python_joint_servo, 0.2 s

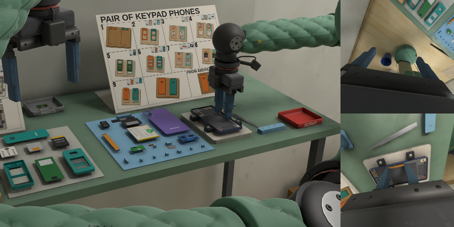R joints 107 66 -99 129 -81 90 -4, 588 -293 41, 0 1 -100, -92 40 0, 39. L joints 120 65 -83 120 -61 112 -118, 550 327 302, 0 0 -100, 0 -100 0, 110. Torso joints 489. Camera -111 798 604, 58 -71 -41, -77 -64 3
right.servo_j([1.867, 1.145, -1.736, 2.245, -1.414, 1.569, -0.071])
right.gripper.move(0.039)
left.servo_j([2.086, 1.127, -1.441, 2.093, -1.057, 1.954, -2.059])
left.gripper.move(0.110)
torso.move(0.489)

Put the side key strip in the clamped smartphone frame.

right.servo_j([1.860, 1.145, -1.738, 2.246, -1.420, 1.565, -0.080])
right.gripper.move(0.037)
